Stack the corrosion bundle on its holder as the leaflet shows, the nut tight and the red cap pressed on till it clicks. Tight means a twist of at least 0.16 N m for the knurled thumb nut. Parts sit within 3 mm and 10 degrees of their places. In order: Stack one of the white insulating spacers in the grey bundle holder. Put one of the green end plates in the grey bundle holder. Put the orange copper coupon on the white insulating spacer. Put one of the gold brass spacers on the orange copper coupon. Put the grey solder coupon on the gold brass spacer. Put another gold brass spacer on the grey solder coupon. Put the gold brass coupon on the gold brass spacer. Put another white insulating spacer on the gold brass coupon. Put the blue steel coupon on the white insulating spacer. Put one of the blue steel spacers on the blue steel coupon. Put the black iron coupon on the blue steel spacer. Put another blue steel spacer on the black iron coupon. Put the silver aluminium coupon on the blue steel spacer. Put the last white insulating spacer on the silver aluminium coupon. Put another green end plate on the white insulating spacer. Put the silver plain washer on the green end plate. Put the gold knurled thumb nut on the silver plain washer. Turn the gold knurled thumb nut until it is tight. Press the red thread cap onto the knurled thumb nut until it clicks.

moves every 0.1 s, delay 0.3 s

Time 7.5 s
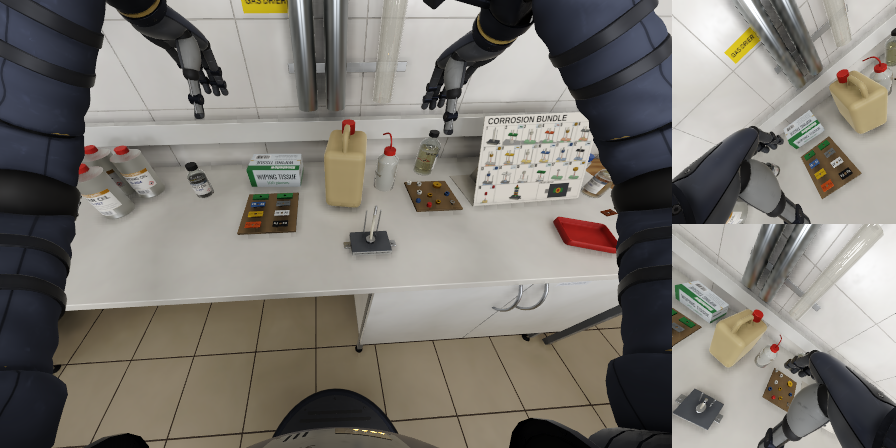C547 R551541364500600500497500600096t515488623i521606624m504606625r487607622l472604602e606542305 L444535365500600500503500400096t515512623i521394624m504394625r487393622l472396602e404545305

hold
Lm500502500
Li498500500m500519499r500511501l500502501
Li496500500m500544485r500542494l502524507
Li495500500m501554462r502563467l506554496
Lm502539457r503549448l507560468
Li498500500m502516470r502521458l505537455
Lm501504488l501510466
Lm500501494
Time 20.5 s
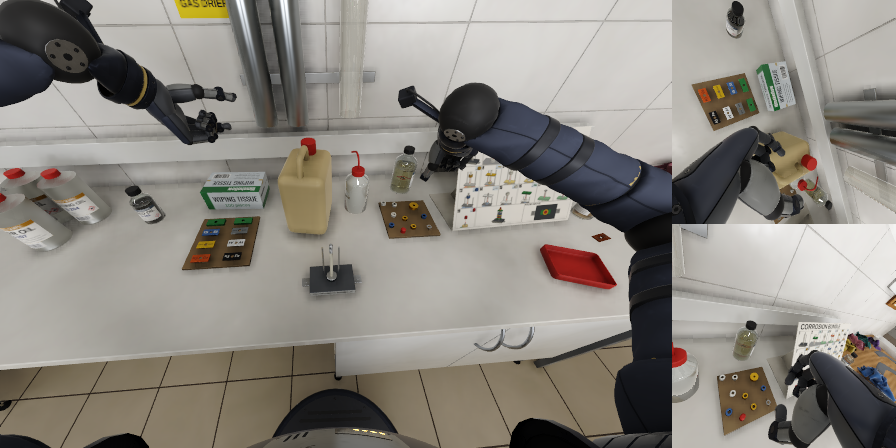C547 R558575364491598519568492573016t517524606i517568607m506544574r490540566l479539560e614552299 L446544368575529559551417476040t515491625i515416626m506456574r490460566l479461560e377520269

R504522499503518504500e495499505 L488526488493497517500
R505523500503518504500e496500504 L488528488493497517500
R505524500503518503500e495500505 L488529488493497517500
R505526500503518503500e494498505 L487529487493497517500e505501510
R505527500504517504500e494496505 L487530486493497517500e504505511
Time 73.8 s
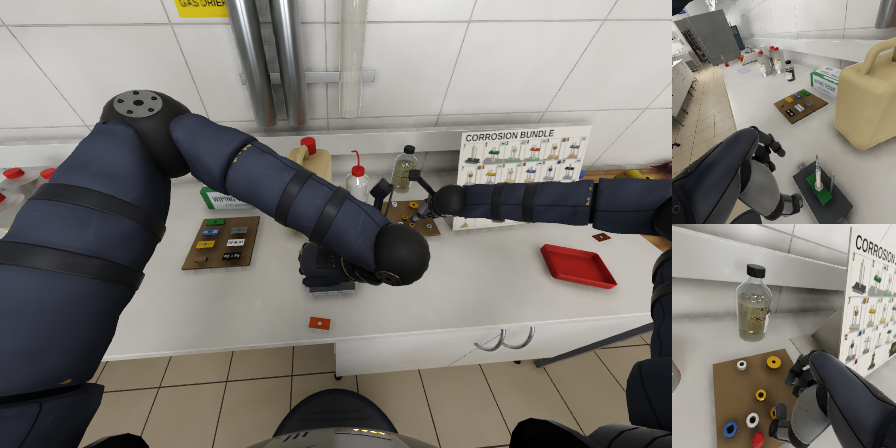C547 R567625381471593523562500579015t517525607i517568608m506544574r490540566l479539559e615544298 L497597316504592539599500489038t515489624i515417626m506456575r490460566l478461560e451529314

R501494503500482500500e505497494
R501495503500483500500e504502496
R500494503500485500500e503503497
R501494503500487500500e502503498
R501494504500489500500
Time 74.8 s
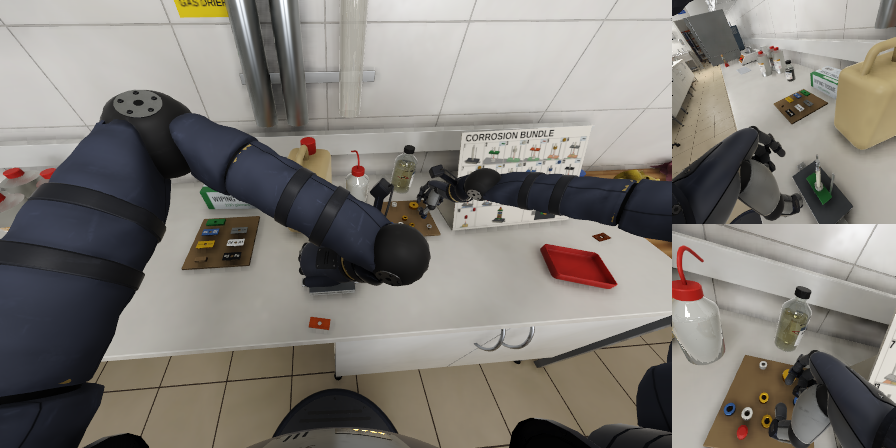C547 R567620383463593505513501599015t517525607i517568608m506544574r490540566l479539559e620545293 L497597316504592539599500489038t515490624i515417626m506456575r490460566l478461560e451529314

B498500500
R500500500 B489500500
B474500500
B462500500
B458500500
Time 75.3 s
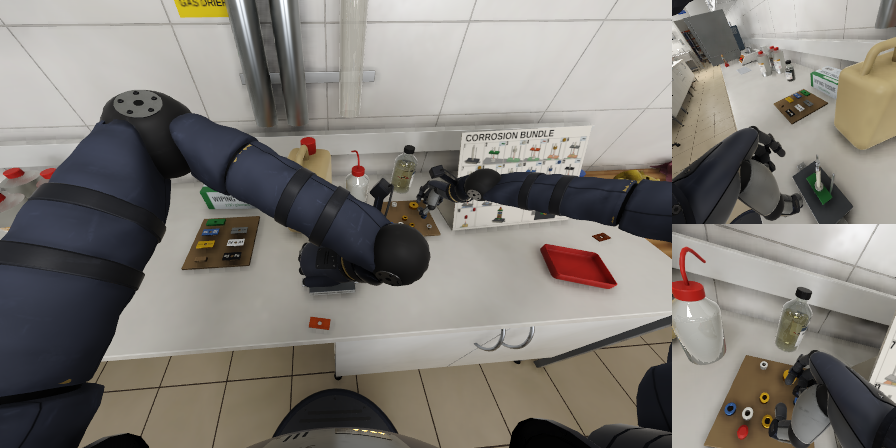C547 R567620383463593505513500599015t517525607i517568608m506544574r490540566l479539559e621545292 L497597316504592539599500489038t515489624i515417626m506456575r490460566l478461560e451529314

B464500500
B478500500
hold
hold
hold
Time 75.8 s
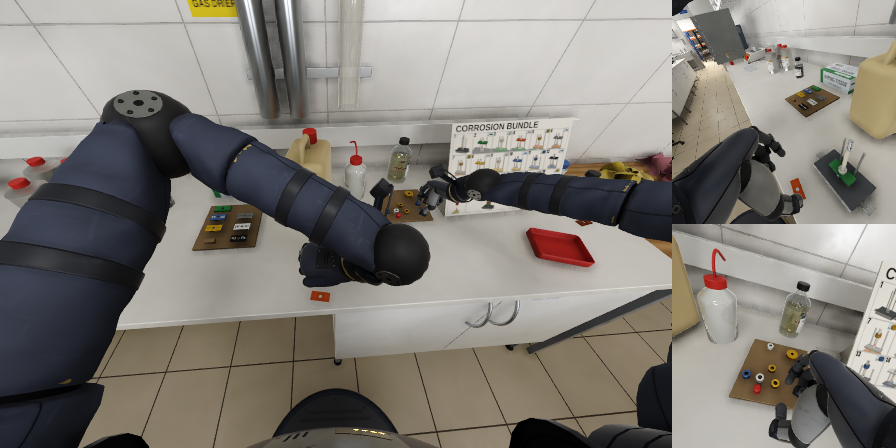C546 R567619384463593505513499599015t517525607i517568608m506544574r490540566l479539559e621546295 L497596316504592539599500489038t515489624i515417626m506456575r490460566l478461560e451529316

hold
hold
hold
hold
hold
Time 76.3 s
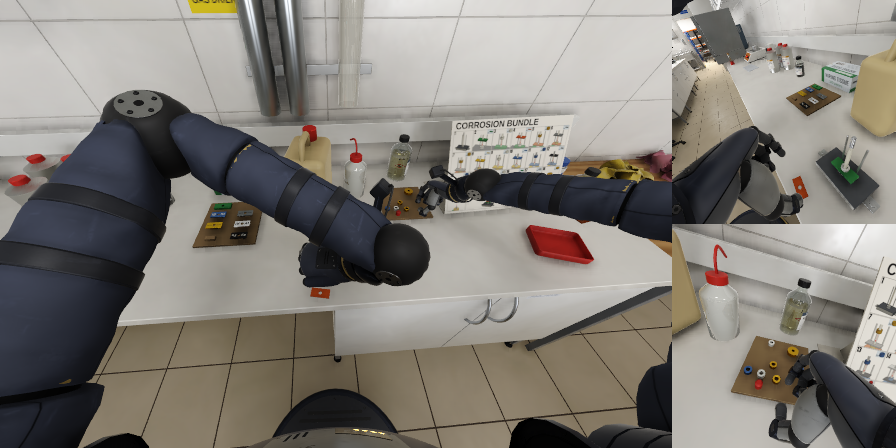C547 R567620383463593505513500599015t517525607i517568608m506544574r490540566l479539559e620545292 L497597316504592539599500489038t515489624i515417626m506456575r490460566l478461560e451529314

hold
hold
R501501504 L498506499
R503505511 L496514499
R505511518 L494525499
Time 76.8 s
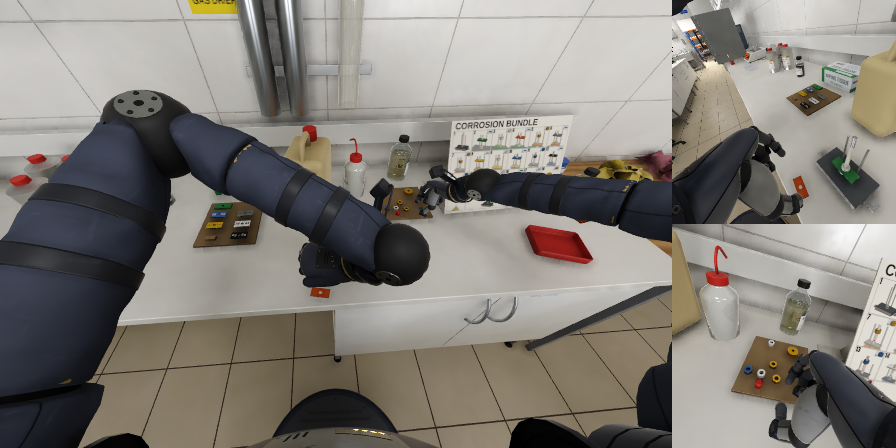C547 R567620383463593505513500599015t517525607i517568608m506544574r490540566l479539559e621545292 L497597316504592539599500489038t515489624i515417626m506456575r490460566l478461560e451529314

R506514523 L492534499
R505517522 L490541499
R502518518 L490543499
R500515511 L492539500e498530504
R499511505 L494532501e496528503
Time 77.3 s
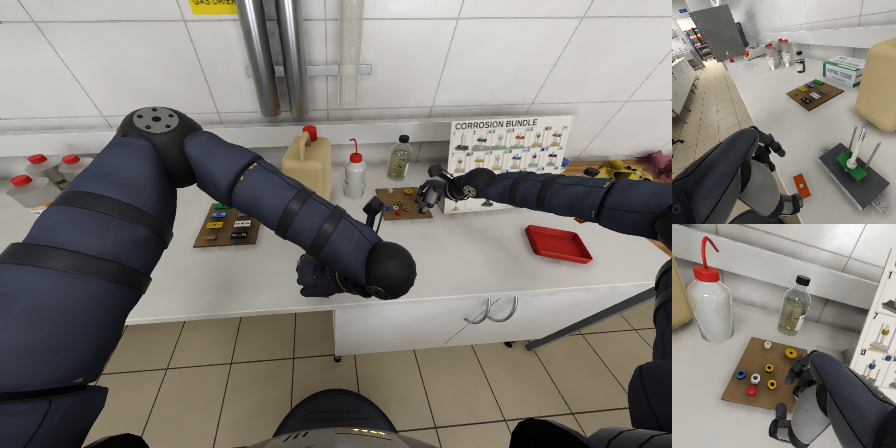C547 R569624390463593504513500599015t517525607i517568608m506544574r490540566l479539559e616548297 L495607315504592539599500489038t515489624i515417626m506456575r490460566l478461560e451535315

R499505502 L496523502e499518501
L498515502
L500507501
L500502500
hold
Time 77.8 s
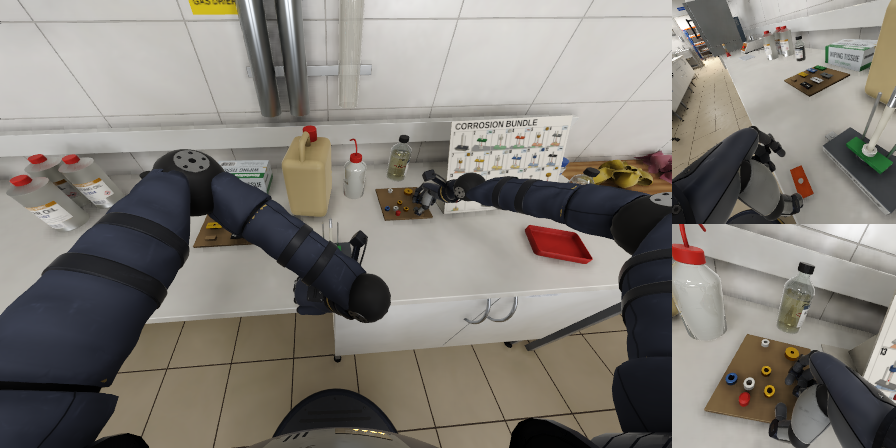C547 R570631395463593505513500599015t517525607i517568608m506544574r490540566l479539559e612554301 L491626316504592539599500489038t515489624i515417626m506456575r490460566l478461560e450548317

hold
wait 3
R495503502 L500503502505500499500e500509501
R489506505 L501506504511500498500e501519499
R488508505 L500509504512501498500e499527499
R490509504 L500510504510501499500e500526498
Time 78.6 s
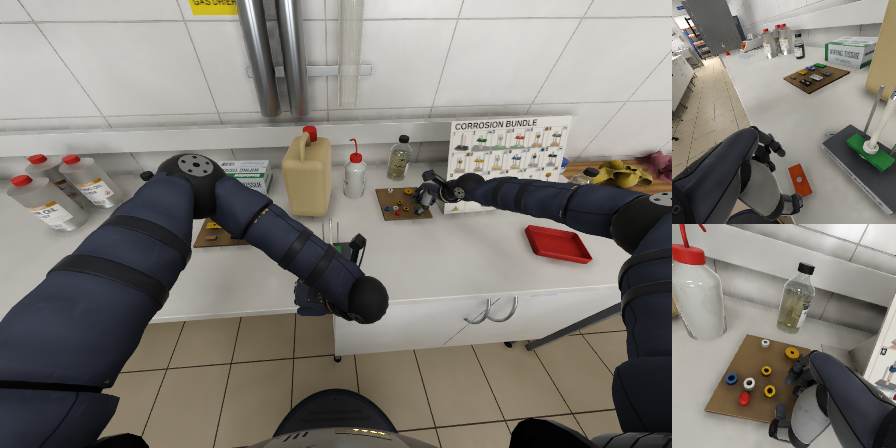C547 R569631396463593505513500599015t517525607i517568608m506544574r490540566l479539559e612554301 L491628316504592539599500489038t515489624i515417626m506456575r490460566l478461560e450549317

R493509503 L500510503507500500500e500521498
R496508502 L500509501504500500500e500516498
R498506501 L500507500502500499500e498510499
R500504500 L500504500
L500502500500500500500
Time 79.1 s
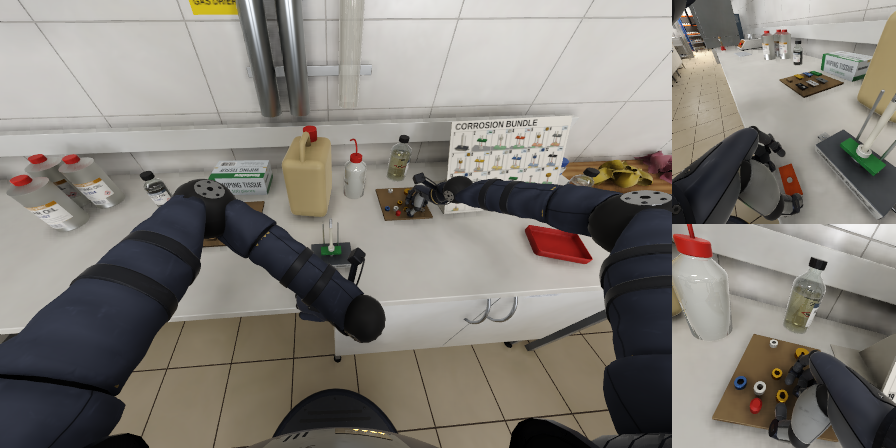C547 R565635398463593505513500599015t517525607i517568608m506544574r490540566l479539559e607556305 L491632319506584554599500488038t515489624i515417626m506456575r490460566l478461560e450561317

hold
hold
R500500500t500504500i500496500 Lt500495500i500503500
Rt500505500i500495500 Lt500494500i500504500
Li500504500
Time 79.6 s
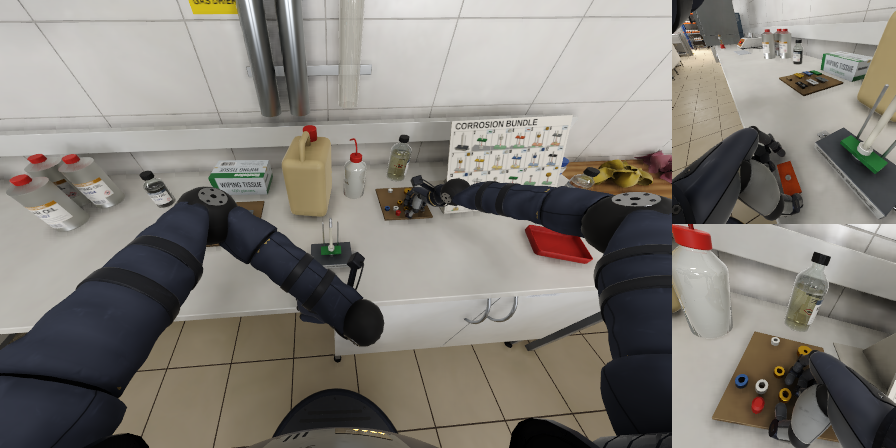C547 R564637398463593505513500599015t517525607i517568608m506544574r490540566l479539559e606557305 L491634319507583556599500488038t515489624i515417626m506456575r490460566l478461560e450563316

Ri501495500 Lt500496500i500505500
Rt500502500i500495500 Lt500497500i500505500
Ri500495500 Lt500497500i500506500
Rt500503500 Lt500496500i500506500
Rt500500499i500499499 Lt500496500i500506500
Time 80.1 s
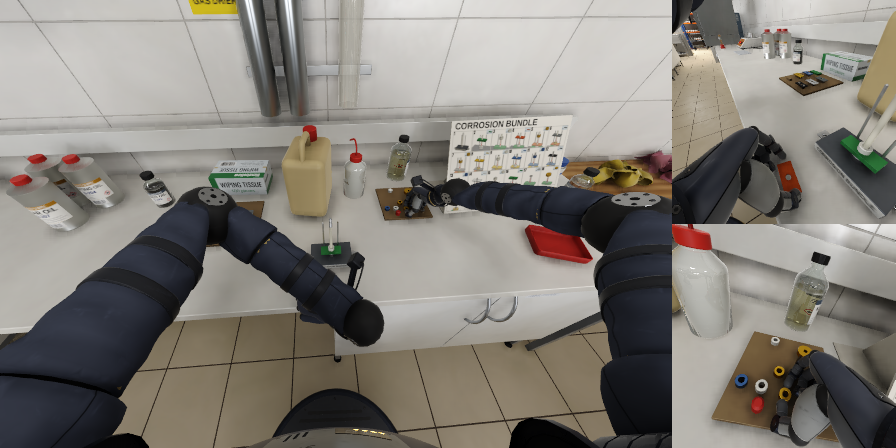C547 R564637398463593505513500599007t517530607i518562608m506544574r490540566l479539559e606557305 L491634319507583556599500488028t515483625i515423626m506456575r490460566l478461560e450563316

Rt501502498i501497498m500500497r500500497l500500498 Lt500496500i500506500
Lt500496500i500506500
Rt501503499i501496499m500500497r500500497l501500497 Lt500498500i500502500
Rm500500497r500500497 Lt500496499i500506498m500500499r500500499
Rm500500497r500500497l501501498 Lt500493498i501508497m500500497r500500497l501500497
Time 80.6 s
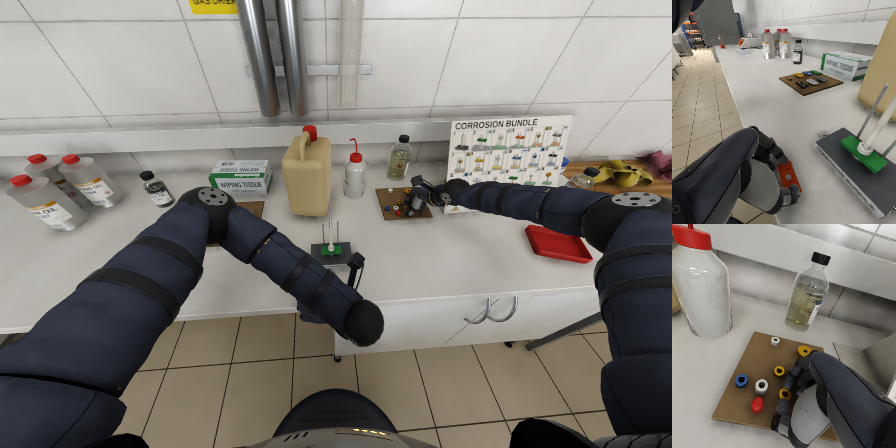C547 R564637398463593505513500599005t518532606i518560608m507544572r490540564l479539558e606557305 L491634319507583556599500488020t515478625i515431626m506456575r490460566l478461560e450563316

Ri500496498m500500497r500500497l500500498 Li501508498
Lm500500497r500500497
Rm500500497r500501498l500501498 Lm500500497r500500497l501500498
Lm500500497l501499498
R500499500 L500499500m500500497r500499497l500499498
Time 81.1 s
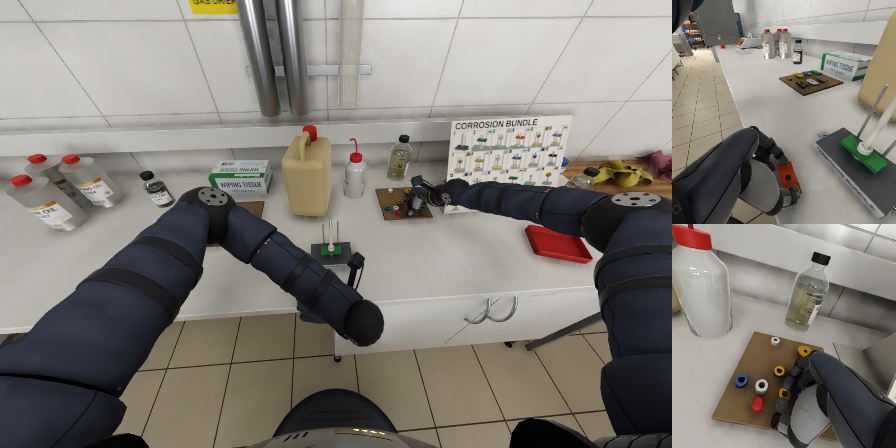C547 R564637398463593505513500599004t518532606i518560608m507544568r490540560l479539555e606557305 L491634319507583556599500488020t515479624i515432625m507456572r490460563l479461557e450563316

R500496500t499502499r499501499 L500496500
R500492500 L499491500m500500497l500499498
R500491500 L493485502497502503500e497480502
R500493499 L487482504494505506500r500499499e496464503
R499495499500503500500e502499499 L482485506491508509500e494458502
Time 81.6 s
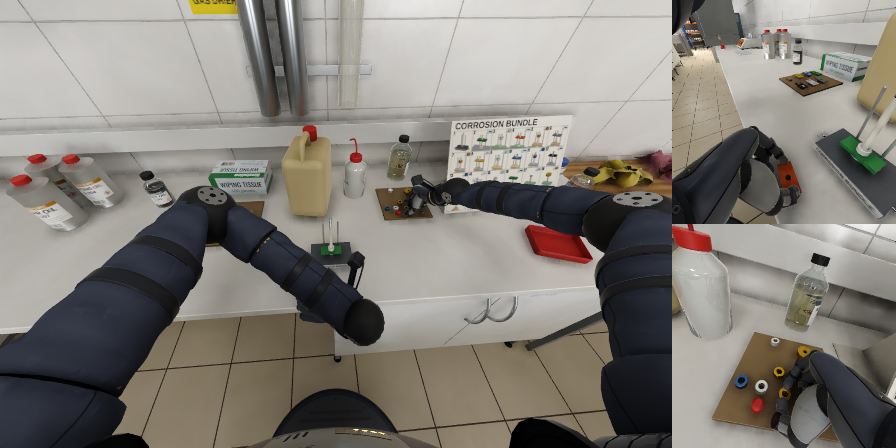C547 R564636398463593505513500599004t518532607i518560608m507544565r490541558l479541553e607557305 L491633319507583556599500488020t515479624i515432626m507456568r490459560l479460554e450563316

R499497499500507500500e500494500 L479490508489509510500e492464499
R499497499500511500500 L479493508489509511500
R499497499500513500500 L481496507489509511500
R500497500500513500500 L485497505490507509500
R500497500500512500500 L490499504493505507500
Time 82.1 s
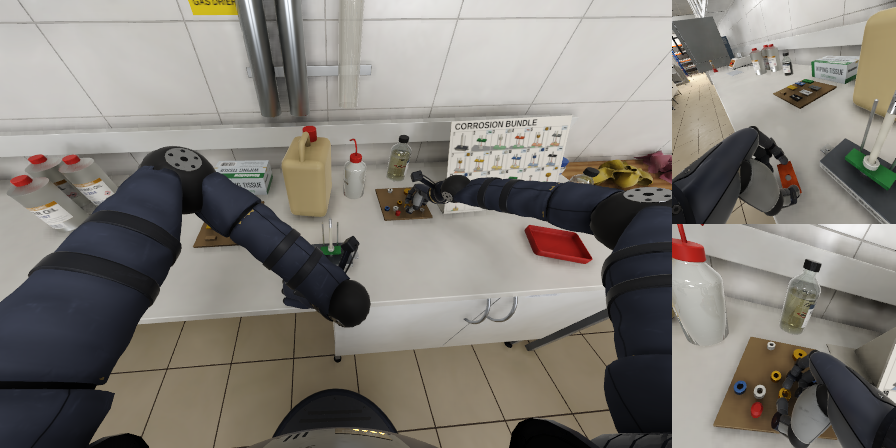C547 R564633398463593507520500598004t517532607i518560608m507544565r490541558l479541553e607554305 L483626322501590543596511475020t515479624i515432626m507456566r490459559l479459553e447546317

R500498499500511500500 L492499504495505506500
R500498499500511500500 L492499503494505506500
R499498499500511500500 L489499504492507508500e492497499
R498498499500511500500 L486499506490508510500e489497499
R499499499500511500500 L485500506489509511500
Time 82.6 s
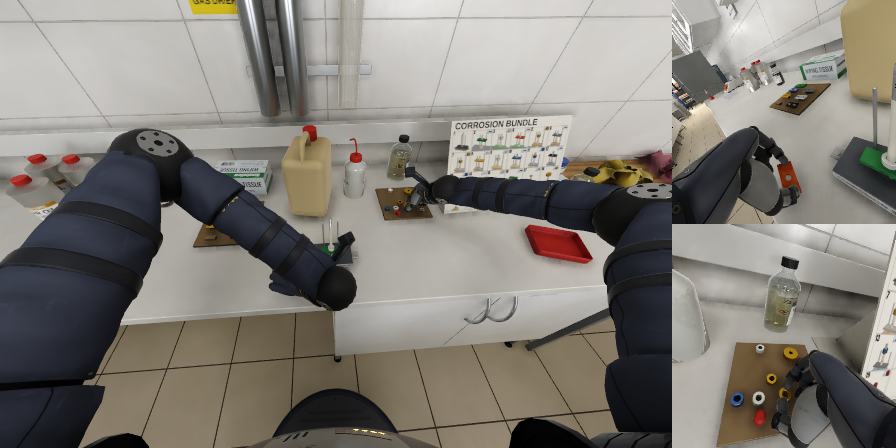C547 R564632398466593516542500591004t517532607i518560608m507544565r490541558l479541553e607553305 L475625324491595529590520461020t515479624i515432626m507456566r490459559l479459553e442540316

R500499499500511500500 L485500506489510511500
R500499499500511500500 L486500506488509511500
R499498500500511500500 L487500505488509511500
R498498500500511500500 L486500505489510511500
R499498499500511500500 L486501505489510511500
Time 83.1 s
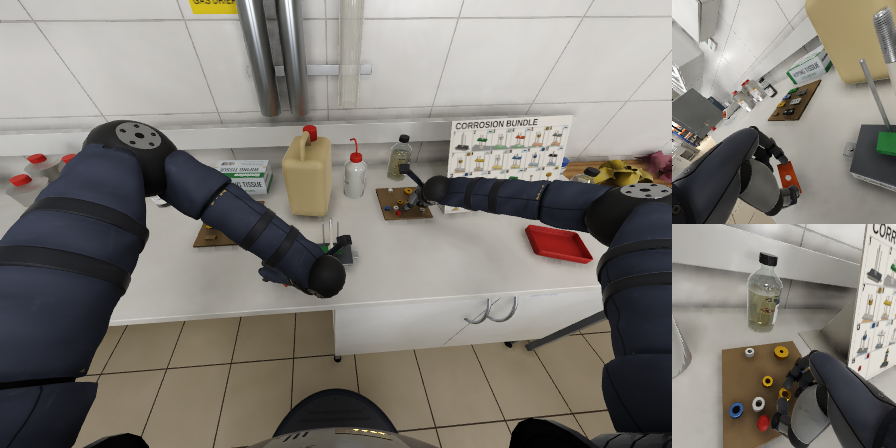C547 R564631398470593523562500579004t517532607i518560608m507544565r490541558l479541553e605554306 L467625326475596510576527441020t515479624i515432626m507456566r490459559l479459553e437537315

R500499499500512500500 L486502505489509511500
R499499499500512500500 L487501506489509511500
R499498500500512500500 L487501506489510511500e493505500
R499498500499511500500 L486502505489510511500e489509501
R499498499499511499500 L484503505488509511500e491507500
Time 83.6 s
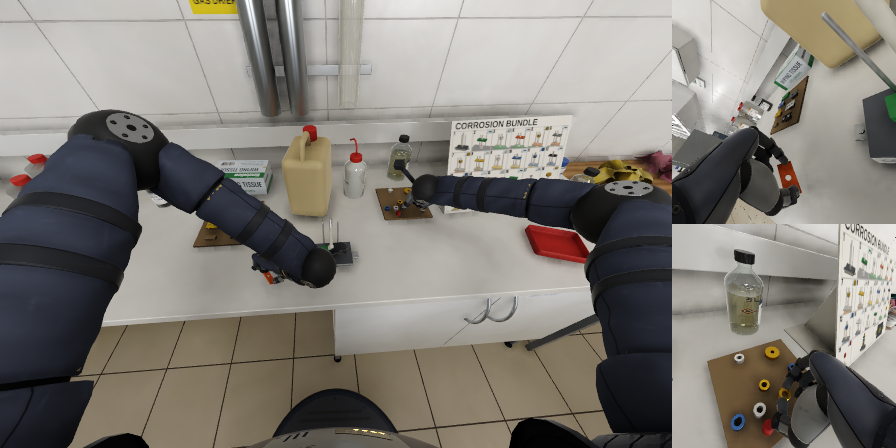C547 R564630398476592529577500564004t517532607i518560608m507544565r490541558l479541553e601554309 L458626329456590496558526423020t515479624i515432626m507456566r490459559l479459553e437534315

R499498499500511499500 L484503505489509511500e493505500
R499499500500511500500 L485504505489510511500e489510500
R500498500500511500500 L484504505489510511500e490509500
R499499499500511500500 L482505505489509511500e490507499
R499498499500512500500 L481506506489509511500e489509499
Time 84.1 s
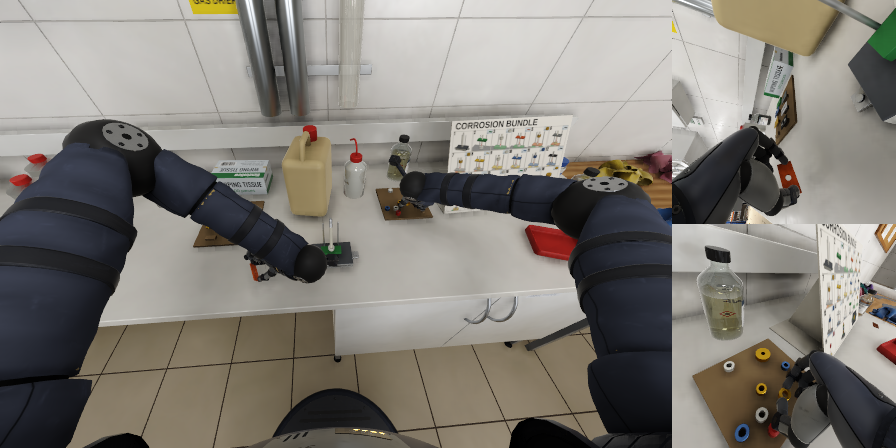C547 R564629398482593533588500548004t517532607i518560608m507544565r490541558l479541553e597555311 L451627331439578489540519410020t515479624i515432626m507456566r490459559l479459553e433537315

R499498500500514500500 L479508506489509511500e490508499
R499497500500515500500 L479510506490509510500
R499498499500513500500 L483513504493506507500
R500497500500511500500 L490511503496503503500
R500498500500509500500 L496507501
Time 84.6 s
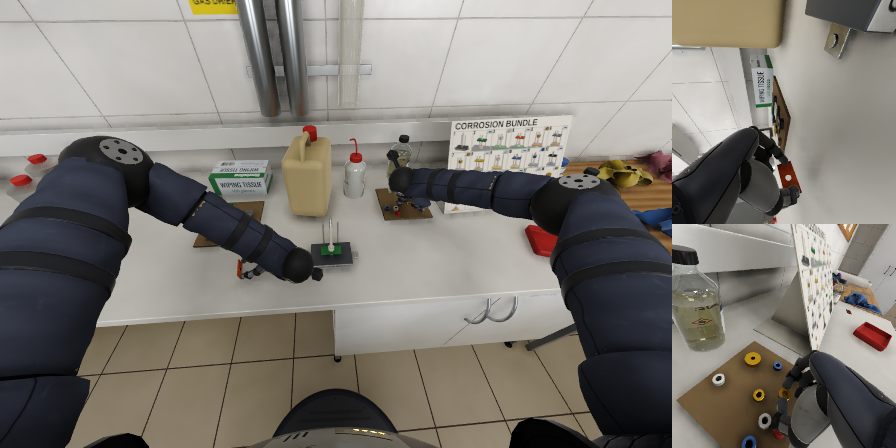C547 R564628398491593537597500523004t517532607i518560608m507544565r490541558l479541553e589556315 L438630335420559486520503402020t515479624i515432626m507456566r490459559l479459553e428542315

R499497500500507500500
hold
hold
hold
hold
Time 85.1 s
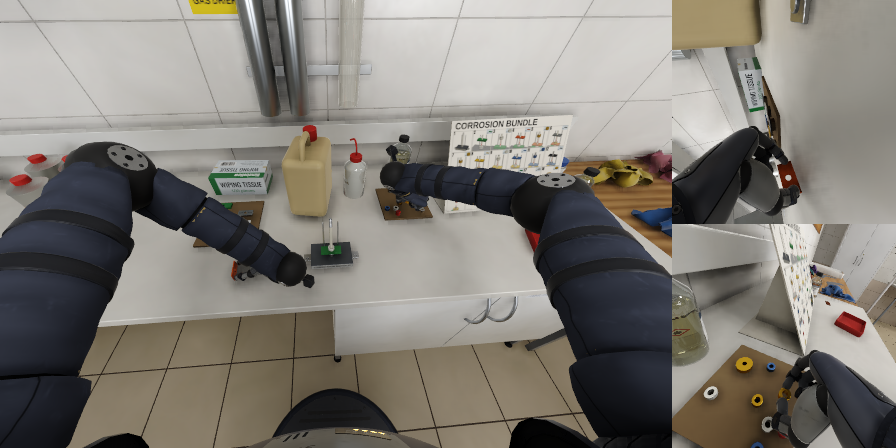C547 R564627398497593538600500508004t517532607i518560608m507544565r490541558l479541553e585557316 L435633335418556486517500401020t515479624i515432626m507456566r490459559l479459553e427544315

hold
L502502500
L505503501
L509503501e506507502
L512502502e502511501
L515501503e502514501
L517501502e502516501
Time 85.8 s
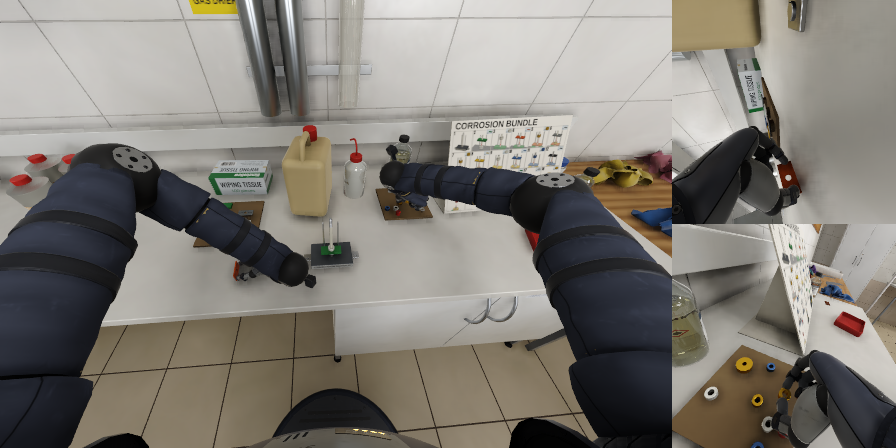C547 R564627398497593538600500508004t517532607i518560608m507544565r490541558l479541553e585557316 L437634336419556486517500401020t515479624i515432626m507456566r490459559l479459553e428545315

R500499500 L518500503t500498500i500501500m500500502r500500501l500500501e508511502
L518500502t500509500i499488500m500501505r500502503l501502503e512507502
L517498503t500516500i499480500m500502505r500501506l501502506
L516497502t500516500i500481500m499500506l500501505
L513493502r500499503
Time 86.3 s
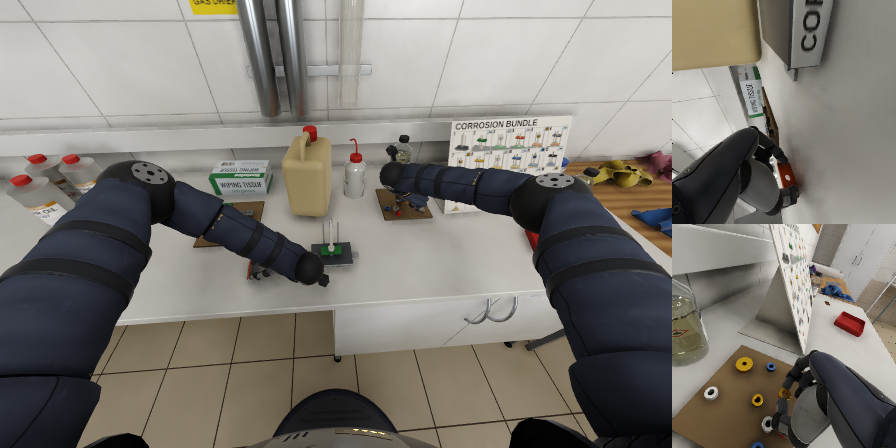C547 R564627398497593538600500508004t517532607i518560608m507544565r490541558l479541553e585557316 L446635337419556486517500401020t515479624i515431626m507456567r490459559l479459553e430551316

L509489501500500499500m500499503r500500502
L502488500501500493500l500500501
L495490499502500486500
L492492499503500482500
Ri501495497r500501500 L491493499503500482500
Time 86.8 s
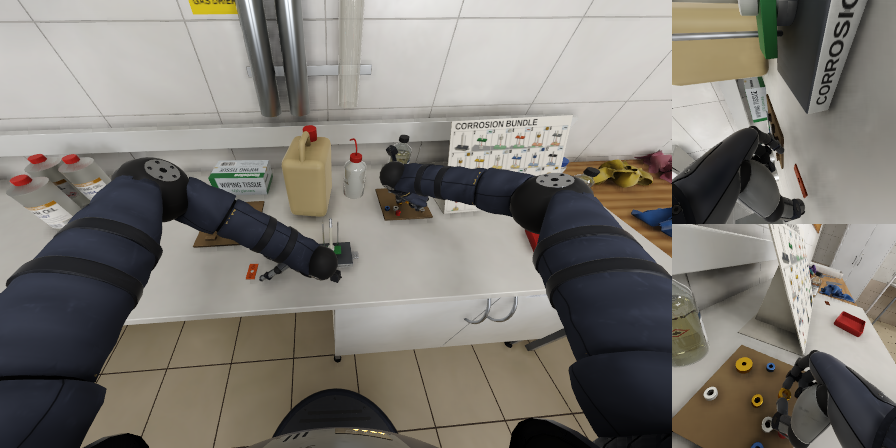C547 R564627398497593538600500508004t517532607i518560608m507544565r490541558l479541553e584557316 L453631338419558486517500401047t515496624i515411626m506456574r490460566l479461559e435550316

L492494498503500482500
L493495499503500482500
L493496498503500482500
L492495498503500482500
L491496498503500482500
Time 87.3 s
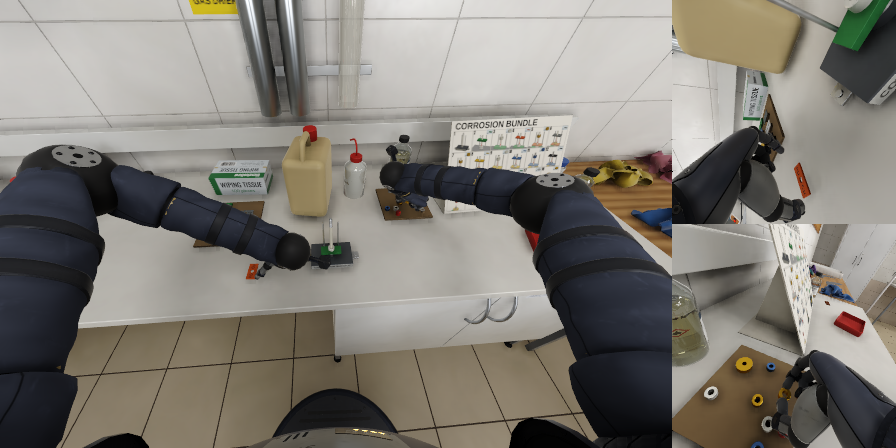C547 R564627398497593538600500508004t517532607i518560608m507544565r490542558l479541553e585557316 L450628338442581490517500401048t515496624i515410626m506456574r490460566l478461560e417543312

L491497499503500482500
L492497499503500482500
L492498498503500482500
L492499498503500482500
L492499498503500482500t500496500i500502500
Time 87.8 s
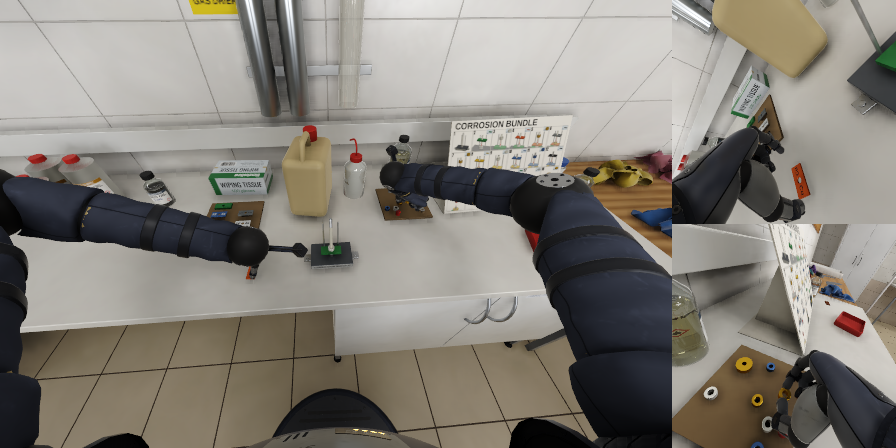C547 R564627398497593538600500508004t517532607i518560608m507544565r490542558l479541553e585557316 L446627337476597496516500401048t515496624i515410626m506456574r490460566l478461560e392542297

L492500498503500482500t500495500i500503500
L492500498503500482500t500495500
L492501499503500481500t500497500i500503500
L492502498503500481500t500498500e478517461
L491502498503500482500i500503500
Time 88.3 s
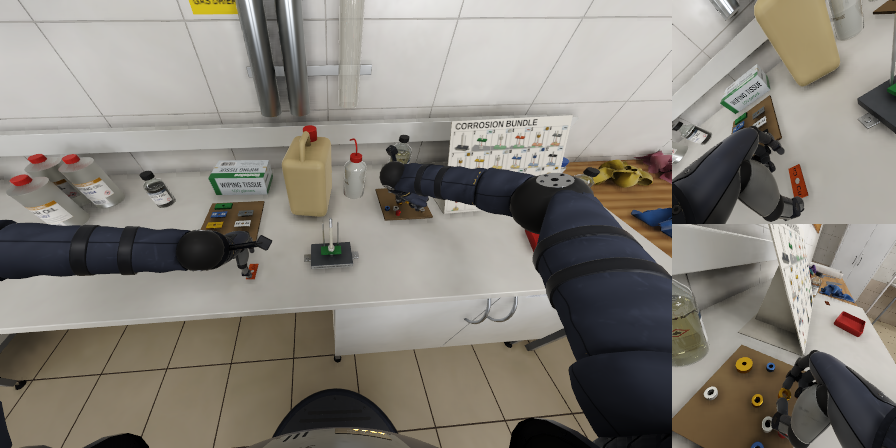C547 R564627398497593538600500508004t517532607i518560608m507544565r490542558l479541553e585557316 L444627336506600501516500401043t515492624i515413626m506456574r490460566l478461560e379545282

L491503498503500484500t500498500i500501500m500500499
L495502499502500490500t500494500i500505500m500500497r500500497l501500498
Lt500499500i500500499m499500500r499500500l501500500
L500500501500500499500t500495500i500505500m500500499r500500499l500500499
Lt500503500i500498500m500500502r500500502l500500501
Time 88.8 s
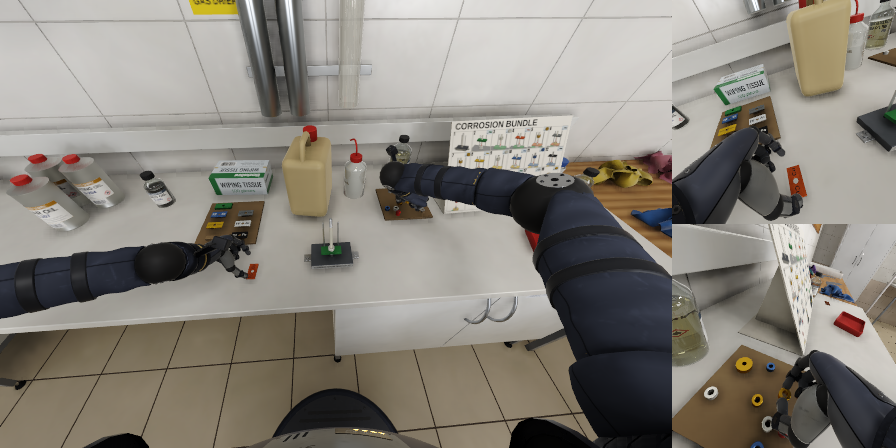C547 R564627398497593538600500508004t517532607i518560608m507544565r490542558l479541553e585557316 L441627336537593506516500401038t515489624i515416626m506456574r490460566l479461560e369552263

Lr500500501
L500500499m500500501
hold
hold
hold
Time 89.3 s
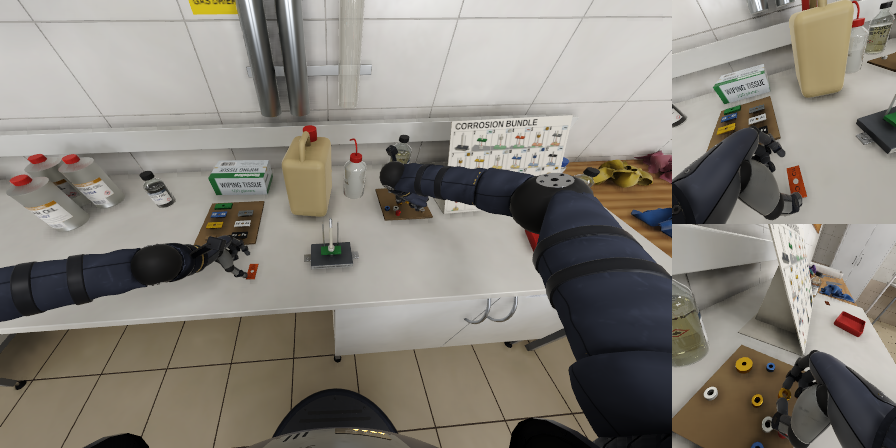C547 R564627398497593538600500508004t517532607i518560608m507544565r490542558l479541553e585557316 L440627336539592506516500401037t515489624i515417626m506456574r490460566l479461560e368553261

L502503501500504500500
L505506501500508500500
L506508501500509500500e502505504
L505510501500507500500
L503510500500505500500
L501508500500503500500
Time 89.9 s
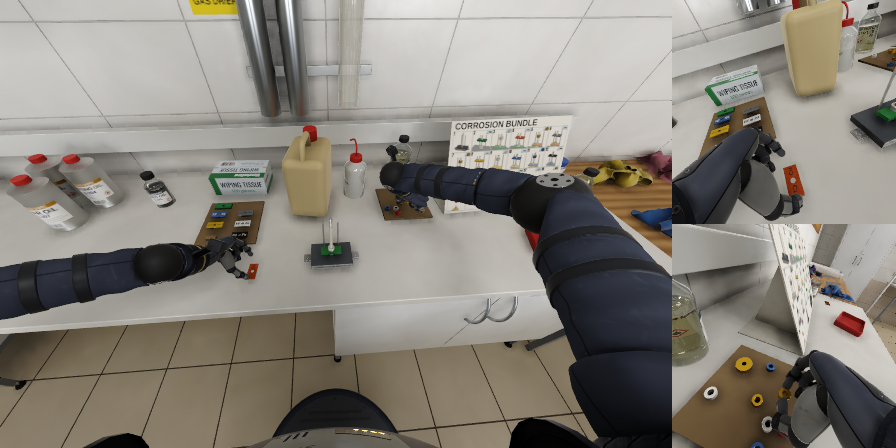C547 R564627398497593538600500508004t517532607i518560608m507544565r490542558l479541553e585557316 L442629336539592503509500400038t515489624i515417626m506456574r490460566l479461560e368553262

L501506500
L501505500
hold
hold
hold
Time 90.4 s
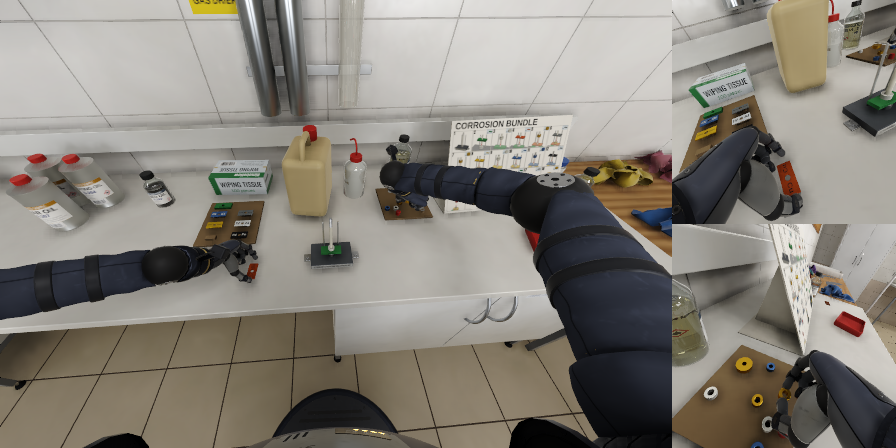C547 R564627398497593538600500508004t517532607i518560608m507544565r490542558l479541553e585556316 L443633336539592501502500400038t515489624i515417626m506456574r490460566l479461560e369554264

Lt500494500i500505500
hold
hold
Lt500496500i500505500
Li500505500
Lt500497500i500505500
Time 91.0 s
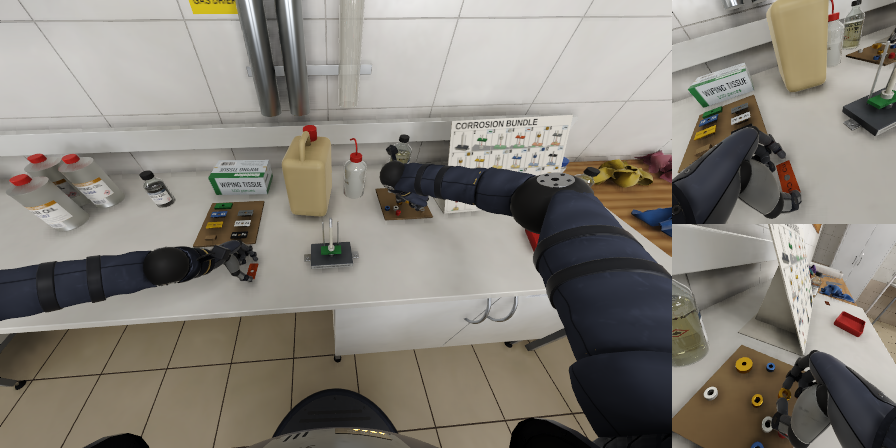C547 R564627398497593538600500508004t517532607i518560608m507544565r490542558l479541553e585557316 L443634336539592501502500400031t515485624i515421626m506456574r490460566l479461560e369555264

Lt500496500i500506500
Lt500496500i500506500
Lt500496500i500506500
Lt500496500i500506500
Lt501500500i500502500
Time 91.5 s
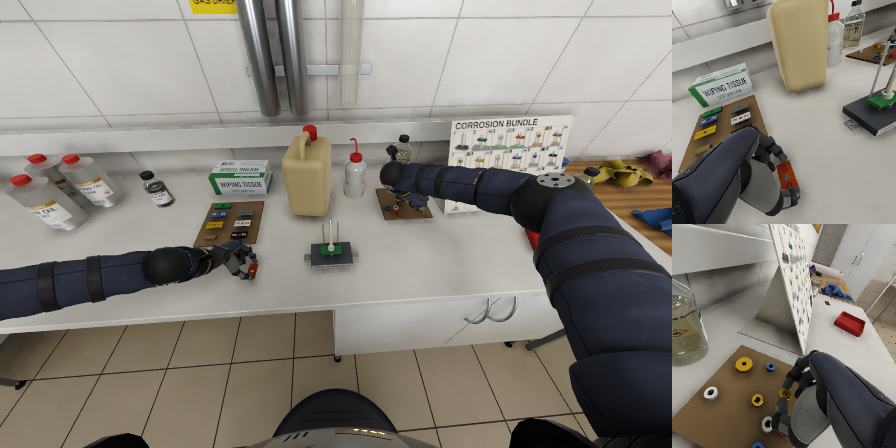C547 R564627398497593538600500508004t517532607i518560608m507544565r490542558l479541553e585557316 L443634336539592501502500400021t515479624i515429626m506457574r490460566l479461560e369555264

Lt500496499i500506498m500500499r500500499l500500499
Lt501493499i501508498m500500497r500500497l500500497
Ll501500497
Lm500500497r500500497
Lm500500497r500500497l501499498
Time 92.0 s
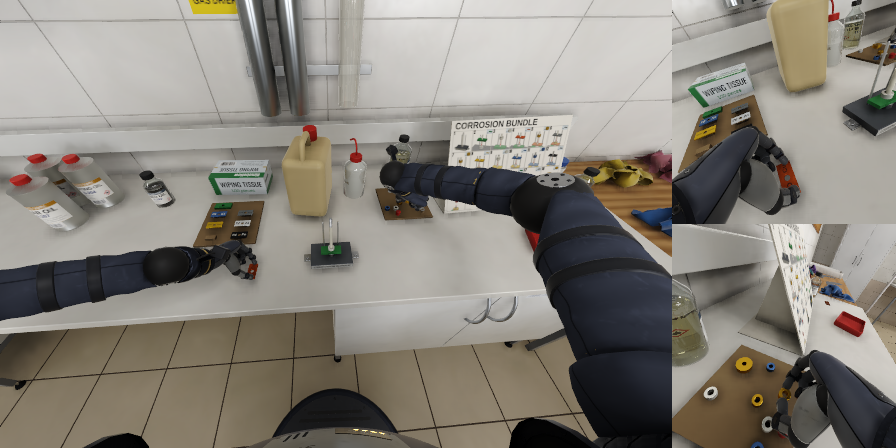C547 R564627398497593538600500508004t517532607i518560608m507544565r490542558l479541553e585556316 L443634336539592501502500400020t515479625i515432626m506456574r490460565l479461559e369555264

Lm500500497l500500498
hold
Lm500500497r500499498l500499498
L500498500
L500494500
L502486499500498500500m500499499r500499499
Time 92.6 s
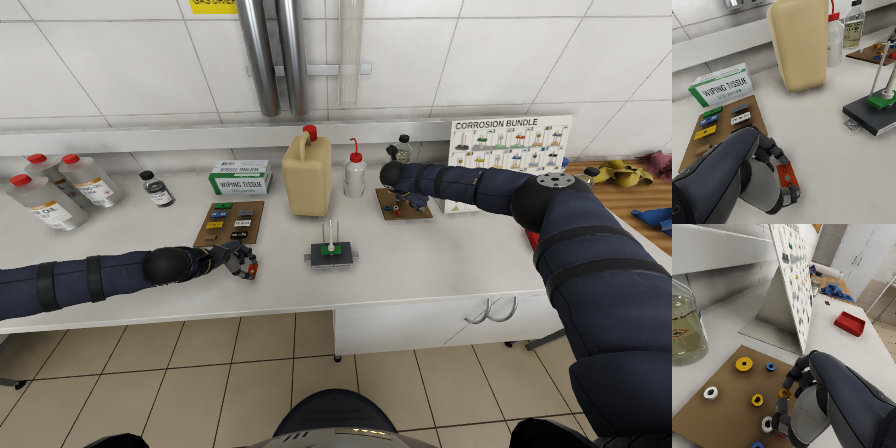C547 R564627398497593538600500508004t517532607i518560608m507544565r490542558l479541553e585557316 L443634336539592501502500400020t515479625i515432626m506456568r490460561l479461555e369555264

L507477498500494500500
L514473497500489500500
L519474495500484500500
L521478495500482500500
L522482495500481500500
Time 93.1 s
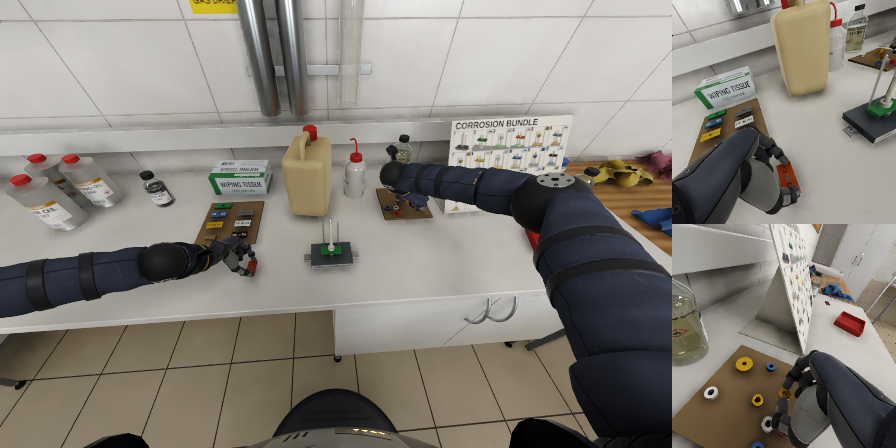C547 R564627398497593538600500508004t517532607i518560608m507544565r490542558l479541553e585556316 L444628336539592502506500400020t515479625i515432626m506456565r490459559l479459553e369553263

L522486495500481500500
L521488495500482501500
L521488496500482501500
L521489497500481500500e530499541
L520489499500481500500e534498540
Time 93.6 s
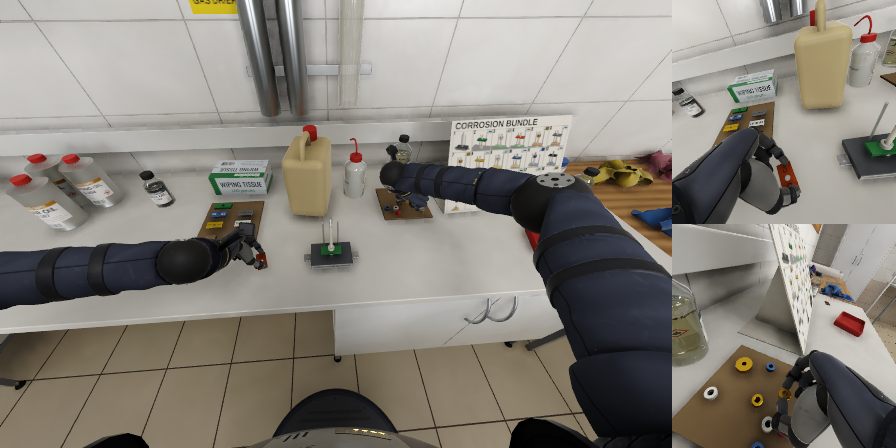C547 R564627398497593538600500508004t517532607i518560608m507544565r490542558l479541553e585557316 L455617334536592515539500408020t515479625i515432626m506455565r490459559l479459553e374554275

L520489500500481501500
L520489500499482501500
L520490501499482500500e540492532
Re500502500 L519489502500481500500e543482529
L519488503500481500500e545476525
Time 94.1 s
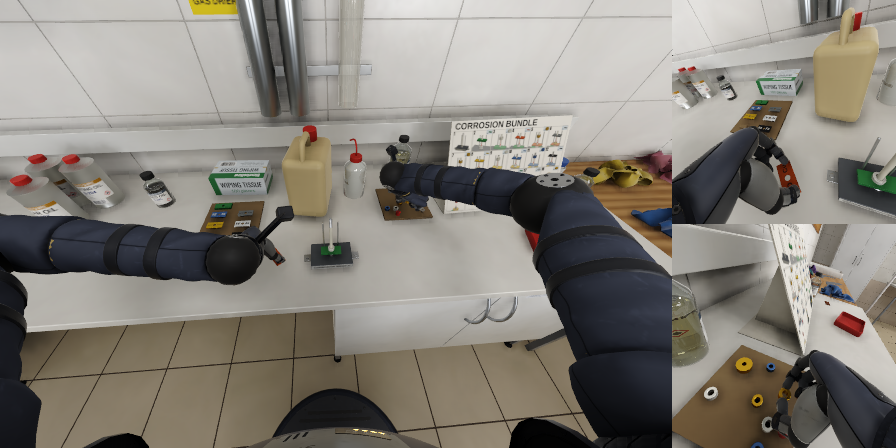C547 R564627398497593538600500508004t517532607i518560608m507544565r490542558l479541553e585557316 L466611333529592527568500427020t515479625i515432626m506455565r490459559l479459553e391554296

L520489504500482500500e543474520
L520490504500482500500e543476516
L520488505500481500500e543475512
L521486506500481500500e543471508
L522487506499482501500e543474505
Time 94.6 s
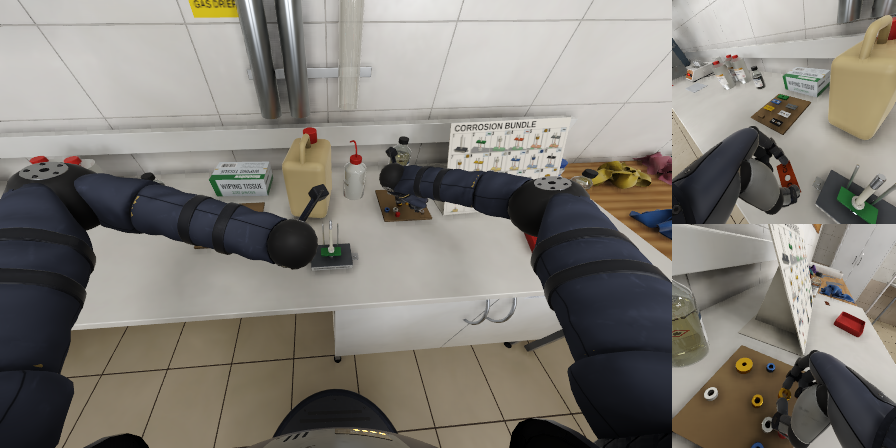C547 R564628398497593538600500508004t517532607i518560608m507544565r490542558l479541553e585558316 L476606335518592535589500454020t515479625i515432626m506455565r490459559l479459553e413546310

L524485507500482500500e542477502
L525485509500482500500e539486501
L527484510500483500500
L524486510500487500500
L518489508500493499500
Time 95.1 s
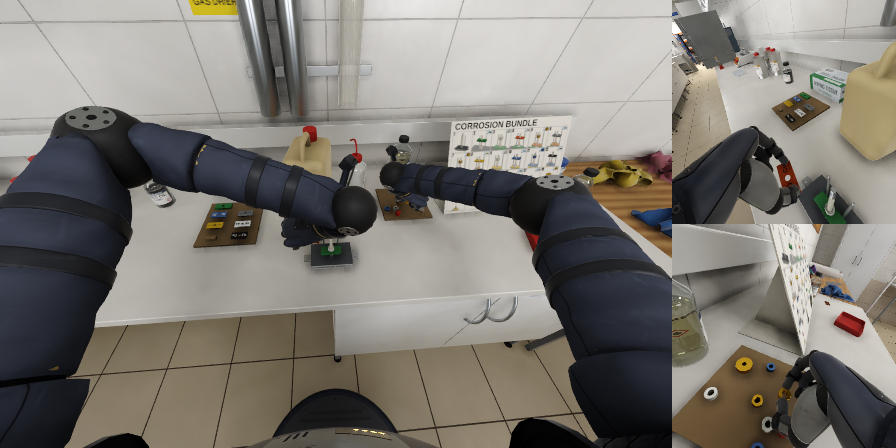C547 R564627398497593538600500508004t517532607i518560608m507544565r490542558l479541553e585557316 L487598338504592539599500488020t515479625i515432626m506455565r490459559l479459553e436532314

L510493505
hold
hold
L500500500
hold
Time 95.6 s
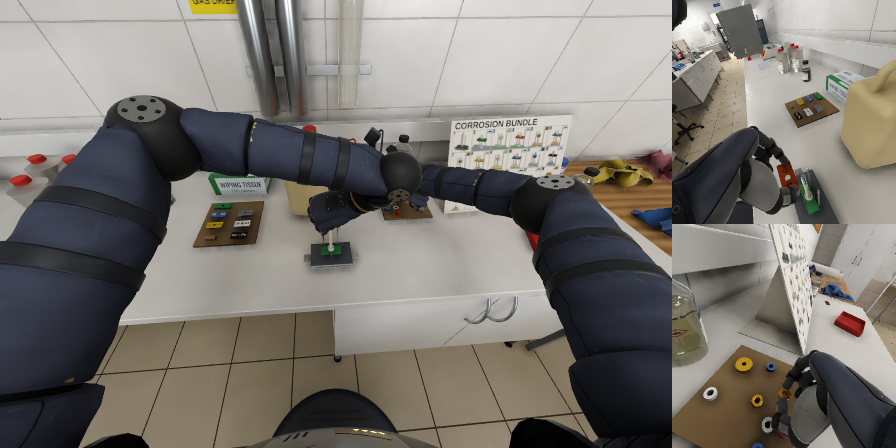C547 R564627398496593538600500508004t517532607i518560608m507544565r490542558l479541553e585557316 L498591343497592539600500508020t515479625i515432626m506455565r490459559l479459553e450530314

hold
hold
hold
L499499505500500497500
L498498511501500494500e492494499
L498499512501500493500e491491498
